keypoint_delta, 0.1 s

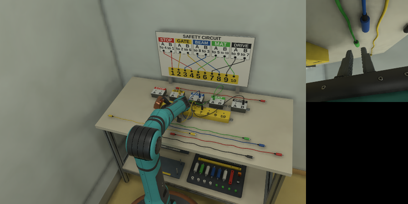R -117 1104 1120, -70 64 31, -40 0 -92, 20. Base. Camera 1150, -9 66 75, 99 14 0

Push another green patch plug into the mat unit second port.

R476522510500500501500500501 B500500500
